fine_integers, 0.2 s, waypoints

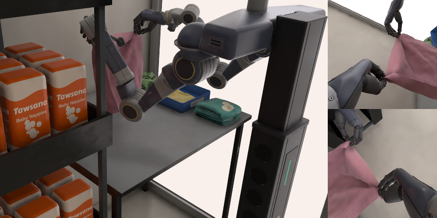R 580 -18 1170, 62 12 -77, 64 49 59, 0, tips 16 44 122, 22 56 126, 4 54 124, -13 51 122, -28 53 109. L 580 222 1169, 66 -9 -75, -45 75 -49, 0, tips 16 -44 122, 21 -57 125, 4 -58 125, -13 -53 122, -28 -55 110. Base. Camera -556 1014 1560, 61 -66 -44, -71 -70 6
58032,-1784,116999,12393,22336,5887,0,1609,4407,12212,2189,5624,12568,449,5416,12401,-1258,5099,12209,-2783,5251,10943,57954,22197,116941,-8358,23179,-4315,0,1572,-4378,12186,2066,-5728,12493,385,-5819,12502,-1269,-5302,12183,-2788,-5528,10963,0,0,0

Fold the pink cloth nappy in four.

58057,-1956,116966,11873,22327,5315,0,1713,5928,11521,1996,4385,12106,463,5059,12225,-1256,5167,12202,-2773,5319,10942,57983,22031,116888,-6678,23259,-3445,0,1720,-5562,11693,2040,-4785,12171,423,-5311,12264,-1269,-5295,12184,-2782,-5524,10964,0,-2,-2
